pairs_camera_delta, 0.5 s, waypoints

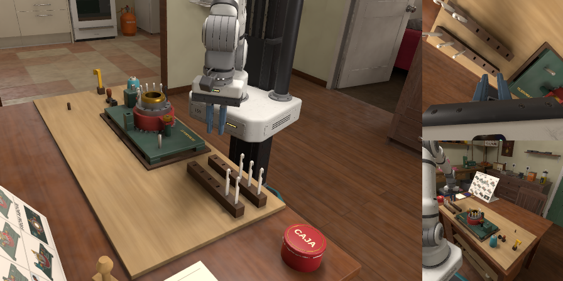R 10 -29 835, -5 86 50, -97 -15 17, 16. Camera 527, 5 -87 -49

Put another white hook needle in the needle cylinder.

position x=+64 y=+39 z=-39 rotation rx=-2.4 ry=+35.9 rz=+20.5
